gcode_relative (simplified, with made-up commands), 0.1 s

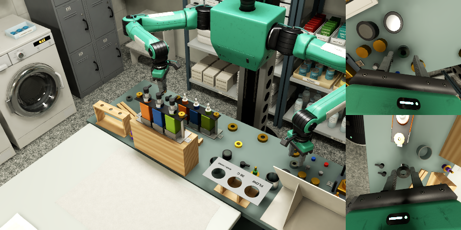R 557 -149 174, 0 1 -100, 93 37 0, 35. L 498 521 48, 1 0 -100, -50 -87 0, 52. Base. Camera 1535 810 1162, -56 -52 -65, -64 77 -7

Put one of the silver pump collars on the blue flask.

T1 G91 G1 X-2.1 Y12.6 Z7.8 A-0.1 B0.0 C8.4 S28.9
